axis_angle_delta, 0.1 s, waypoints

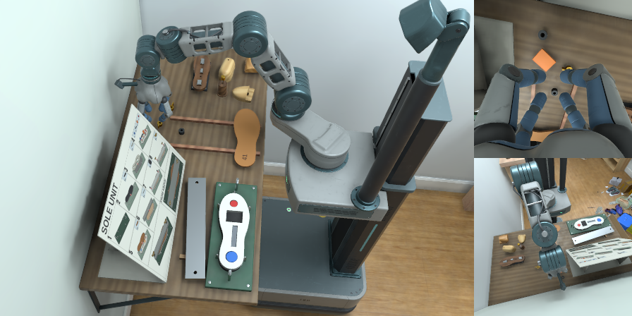R 618 -58 115, -1 0 -100, -58 -81 0, 39, tips 0 -29 158, 29 0 157, 0 29 157, -29 0 158. Base. Camera 364 986 1357, -1 -58 -81, -100 -7 7

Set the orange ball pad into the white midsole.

position: 0.3 1.0 -2.3; rotation: 0.41 -0.90 0.14 0.2; gripper: 3.8; thumb: 0.0 -0.1 0.0; index: 0.0 0.0 0.0; middle: 0.0 0.0 0.0; ring: 0.0 0.0 0.0
base: 0.0 0.0 0.1
